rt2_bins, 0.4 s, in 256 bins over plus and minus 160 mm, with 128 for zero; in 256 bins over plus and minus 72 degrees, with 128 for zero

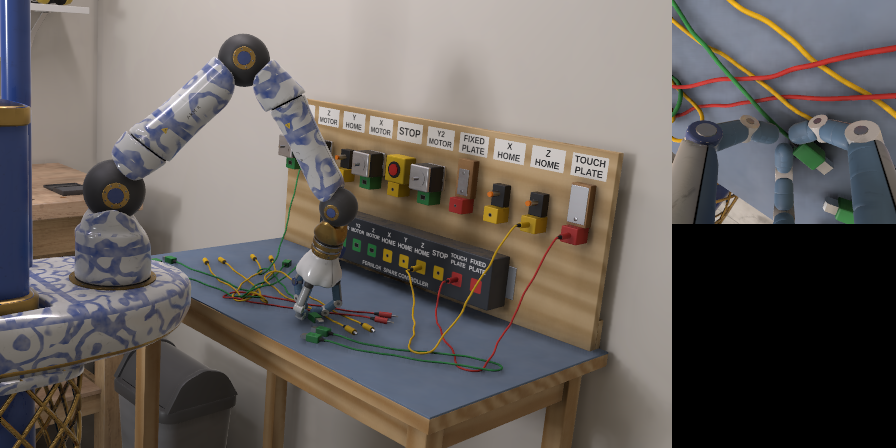R 403 -168 7, 2 31 -95, -8 -95 -31, 12, tips 0 -14 132, 12 7 133, -12 7 132. Base. Camera -687 -1415 582, 66 72 -23, 74 -66 7

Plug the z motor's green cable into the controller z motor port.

0 119 113 128 128 128 126 233 128 128 128 128 128 128 128 128 128 128 128 128
